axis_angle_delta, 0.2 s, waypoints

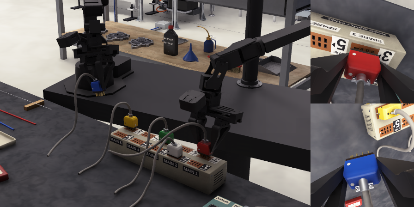R 372 -231 169, 30 22 -93, 20 94 29, 33. L 414 103 90, 22 -4 -97, 18 98 1, 33. Camera 1427 526 678, -80 -44 -40, -48 88 -1

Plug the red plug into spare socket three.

right position: 0.0 0.0 0.0; rotation: -0.86 -0.18 0.48 0.9; gripper: 2.3
left position: 0.0 0.0 -0.3; rotation: -0.78 0.09 -0.62 0.9; gripper: 2.8
